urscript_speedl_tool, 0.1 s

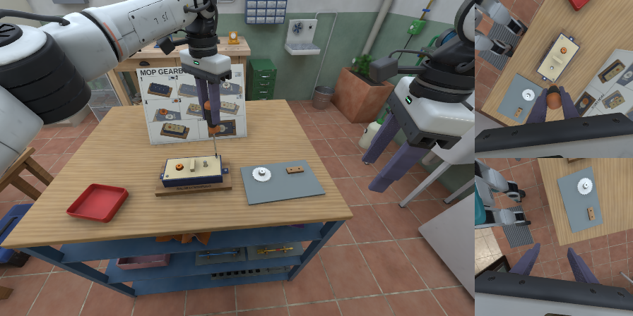R 282 280 248, 0 100 0, 31 0 95, 71. L -76 285 461, 0 100 0, -76 0 65, 29. Camera 1370, 0 70 71, 100 0 0

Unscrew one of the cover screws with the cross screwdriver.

speedl(in_tool([0.000, 0.000, 0.000, 0.00, 0.00, 0.00]), a=5) # right
rq_move(113) # right
speedl(in_tool([-0.003, 0.003, 0.000, 0.00, 0.01, 2.25]), a=5) # left
rq_move(255) # left
